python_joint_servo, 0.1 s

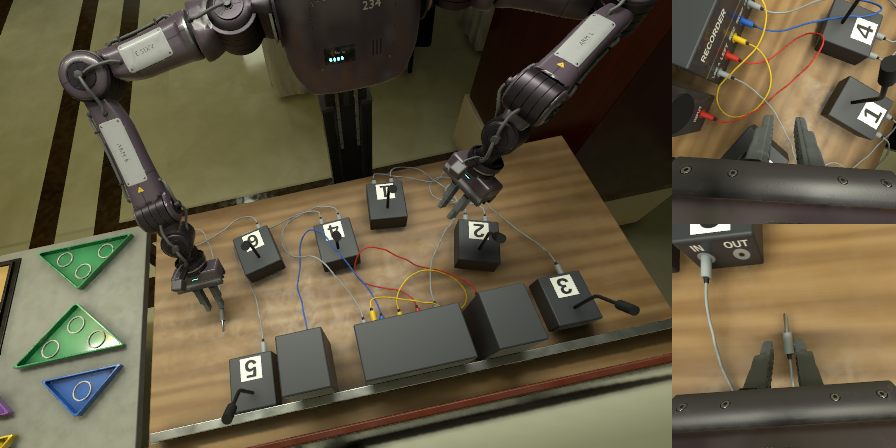R joints 64 83 -105 95 -19 -8 96, 471 -461 67, 49 4 -87, 2 -100 -4, 23. L joints 82 62 -87 121 -65 0 76, 430 135 239, 13 -39 -91, -95 -31 -1, 22. Torso joints 828. Base. Camera 803 -125 976, -47 1 -88, 19 98 -9
right.servo_j([1.116, 1.457, -1.832, 1.667, -0.338, -0.146, 1.668])
right.gripper.move(0.023)
left.servo_j([1.428, 1.081, -1.511, 2.118, -1.136, -0.001, 1.326])
left.gripper.move(0.022)
torso.move(0.828)
base.move(0.000, 0.000, 0.000)

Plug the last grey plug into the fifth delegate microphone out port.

right.servo_j([1.092, 1.486, -1.843, 1.695, -0.306, -0.177, 1.636])
left.servo_j([1.428, 1.080, -1.512, 2.115, -1.136, 0.000, 1.325])
